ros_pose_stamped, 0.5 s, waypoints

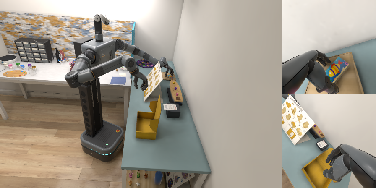R 539 -220 1214, -7 -6 -100, 76 65 -9, 20, tips 17 28 124, 25 65 125, 6 65 124, -14 66 121. L 541 708 894, 5 -2 -100, -63 -77 -2, 72, tips 17 -2 124, 28 -91 125, 6 -91 125, -17 -91 121. Base. Camera 927 -1152 1838, -31 77 -56, 91 41 7
right_pose: {position: {x: 0.5386, y: -0.2202, z: 1.2140}, orientation: {x: -0.418, y: -0.907, z: 0.040, w: 0.019}}
right_gripper: {position: 0.0205}
right_thumb: {thumb_x: 0.0167, thumb_y: 0.0283, thumb_z: 0.1238}
right_index: {index_x: 0.0252, index_y: 0.0655, index_z: 0.1246}
right_middle: {middle_x: 0.0056, middle_y: 0.0652, middle_z: 0.1243}
right_ring: {ring_x: -0.0143, ring_y: 0.0657, ring_z: 0.1209}
left_pose: {position: {x: 0.5407, y: 0.7081, z: 0.8943}, orientation: {x: 0.941, y: -0.337, z: 0.029, w: 0.001}}
left_gripper: {position: 0.0723}
left_thumb: {thumb_x: 0.0168, thumb_y: -0.0023, thumb_z: 0.1239}
left_index: {index_x: 0.0276, index_y: -0.0910, index_z: 0.1249}
left_middle: {middle_x: 0.0056, middle_y: -0.0912, middle_z: 0.1248}
left_ring: {ring_x: -0.0166, ring_y: -0.0912, ring_z: 0.1212}
base: {forward: 0.0000, left: 0.0000, turn_left: 0.000}

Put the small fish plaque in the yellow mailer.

right_pose: {position: {x: 0.5388, y: -0.2202, z: 1.2139}, orientation: {x: -0.417, y: -0.908, z: 0.039, w: 0.019}}
right_gripper: {position: 0.0204}
right_thumb: {thumb_x: 0.0168, thumb_y: 0.0283, thumb_z: 0.1238}
right_index: {index_x: 0.0256, index_y: 0.0649, index_z: 0.1246}
right_middle: {middle_x: 0.0056, middle_y: 0.0653, middle_z: 0.1243}
right_ring: {ring_x: -0.0145, ring_y: 0.0660, ring_z: 0.1214}
left_pose: {position: {x: 0.5403, y: 0.7079, z: 0.8834}, orientation: {x: 0.941, y: -0.337, z: 0.029, w: 0.000}}
left_gripper: {position: 0.0724}
left_thumb: {thumb_x: 0.0169, thumb_y: -0.0024, thumb_z: 0.1240}
left_index: {index_x: 0.0278, index_y: -0.0904, index_z: 0.1247}
left_ring: {ring_x: -0.0167, ring_y: -0.0914, ring_z: 0.1212}
